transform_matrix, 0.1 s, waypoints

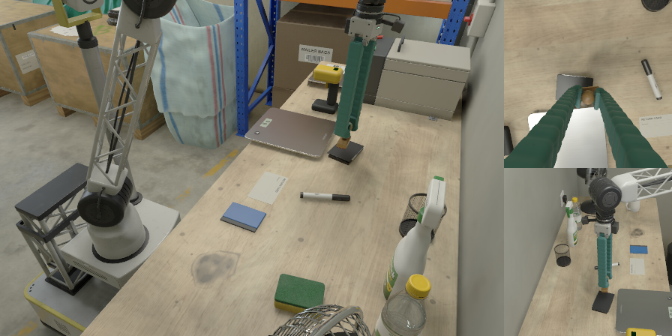R 751 354 124, 0 -2 -100, -22 -98 2, 26. Camera 889 -583 665, -34 71 -61, 90 43 0
matrix: 0.976 -0.220 -0.001 0.751 -0.220 -0.975 -0.017 0.354 0.003 0.017 -1.000 0.124; gripper: 0.026

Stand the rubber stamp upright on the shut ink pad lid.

matrix: 0.976 -0.220 0.001 0.755 -0.220 -0.976 0.000 0.392 0.001 0.000 -1.000 0.106; gripper: 0.000
